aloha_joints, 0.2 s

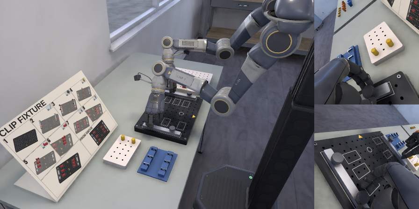R joints 5 40 -24 52 52 -97 -100, 487 -65 41, -1 0 -100, -43 90 0, 33, tips 15 23 124, 24 70 125, 6 71 125, -10 40 66, -22 39 60. L joints -11 26 -3 69 -35 -106 104, 488 234 37, 0 1 -100, 12 -99 -1, 18, tips 15 -30 124, 23 -63 125, 6 -63 125, -10 -43 56, -22 -42 51. Torso joints 724. Base. Camera 196 962 709, 28 -76 -59, -94 -35 1
[-0.189, 0.462, -0.055, 1.200, -0.611, -1.854, 1.808, 0.19, 0.015, -0.030, 0.124, 0.023, -0.063, 0.125, 0.006, -0.063, 0.125, -0.010, -0.043, 0.056, -0.022, -0.042, 0.051, 0.094, 0.699, -0.422, 0.906, 0.900, -1.693, -1.746, 0.34, 0.015, 0.023, 0.124, 0.024, 0.070, 0.125, 0.006, 0.071, 0.125, -0.010, 0.040, 0.066, -0.022, 0.039, 0.060, 0.724, 0.000, 0.000, 0.000]

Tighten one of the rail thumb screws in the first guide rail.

[-0.188, 0.462, -0.053, 1.193, -0.609, -1.850, 1.809, 0.03, 0.017, -0.051, 0.117, 0.022, -0.052, 0.121, 0.006, -0.052, 0.121, -0.011, -0.043, 0.056, -0.022, -0.042, 0.051, 0.094, 0.696, -0.423, 0.897, 0.898, -1.685, -1.755, 0.34, 0.015, 0.023, 0.124, 0.024, 0.070, 0.125, 0.006, 0.071, 0.125, -0.010, 0.040, 0.066, -0.021, 0.039, 0.060, 0.724, 0.000, 0.000, 0.000]
